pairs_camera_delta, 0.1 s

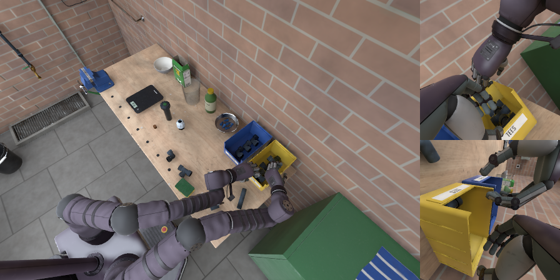R 351 157 1008, 66 -25 70, -65 -66 37, 28, tips 15 20 140, 21 63 141, 4 63 140, -12 64 136, -27 66 121. L 207 188 1023, 42 28 86, -82 52 24, 31, tips 15 -19 139, 21 -65 141, 4 -65 140, -12 -66 136, -27 -68 121. Camera 2000, -1 -48 -88

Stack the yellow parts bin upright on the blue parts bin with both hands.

R: position x=+1 y=+1 z=+3 grip=+1 thumb thumb_x=+0 thumb_y=+1 thumb_z=+0 index index_x=+0 index_y=+0 index_z=+0 middle middle_x=+0 middle_y=+0 middle_z=+0 ring ring_x=+0 ring_y=-1 ring_z=+0 little little_x=+0 little_y=-1 little_z=+0 | L: position x=+2 y=+0 z=+5 grip=+1 thumb thumb_x=+0 thumb_y=+0 thumb_z=+0 index index_x=+0 index_y=+0 index_z=+0 middle middle_x=+0 middle_y=+0 middle_z=+0 ring ring_x=+0 ring_y=+1 ring_z=+0 little little_x=+0 little_y=+1 little_z=+0
